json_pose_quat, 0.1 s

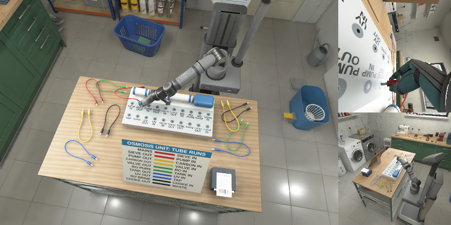R 476 -458 80, -25 -57 -79, 75 -63 21, 1, tips 5 30 104, 15 47 106, 5 38 53. Base. Camera 1070 -220 1191, -45 -5 -89, -15 99 2
{"arm": {"position": [0.476, -0.458, 0.080], "rotation": [0.224, 0.869, 0.370, -0.239], "gripper": 0.001, "thumb": [0.005, 0.030, 0.104], "index": [0.015, 0.047, 0.106], "middle": [0.005, 0.038, 0.053]}, "base": [0.000, 0.000, 0.000]}

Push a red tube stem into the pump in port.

{"arm": {"position": [0.476, -0.461, 0.076], "gripper": 0.000, "thumb": [0.012, 0.042, 0.101], "index": [0.016, 0.035, 0.101]}}
